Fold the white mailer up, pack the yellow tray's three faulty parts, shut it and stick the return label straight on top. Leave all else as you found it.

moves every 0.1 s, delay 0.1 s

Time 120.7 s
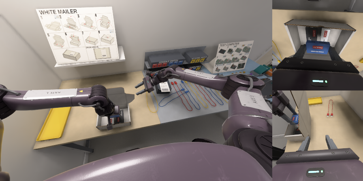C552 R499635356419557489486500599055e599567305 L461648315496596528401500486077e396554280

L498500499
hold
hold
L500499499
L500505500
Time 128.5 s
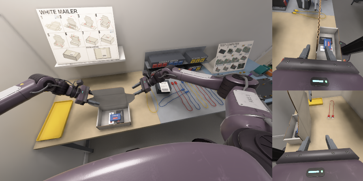C552 R494635355419557488485500599055e597568306 L439630332570570510515500401052e375558251

hold
L501499499500500500460
L500500499500500500460
L500500499500500500466
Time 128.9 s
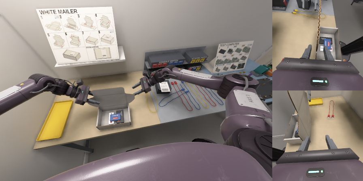C552 R494635355419557488485500599055e597568306 L439630332570570510515500401034e375558251

hold
hold
hold
R501499497
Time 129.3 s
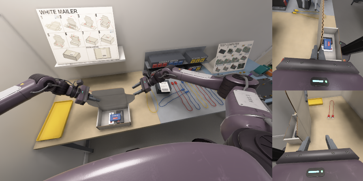C552 R494635355419557488485500599055e597568306 L439630332570570510515500401003e375558251

R502499488
R502499478
R501499473 L501499498
R497499473
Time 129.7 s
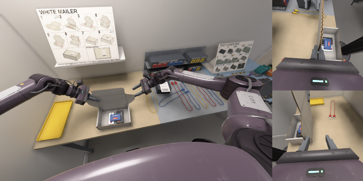C552 R494635350419557488485500599055e600568304 L439630332570570510515500401003e375558251

R490500475
R482500479
R476499485
R472499490
